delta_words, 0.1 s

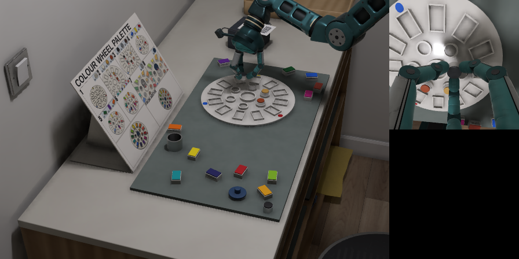R 125 1043 1741, -11 99 -1, 70 9 71, 19, tips 0 -18 152, 15 9 152, -15 9 152. Base. Camera 1121, -1 58 81, 100 3 0

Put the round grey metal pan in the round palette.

R left 27 down 8 near 35 tipnear 3 ccw 1 close 15t500507498i490494495m510494495 B500500500
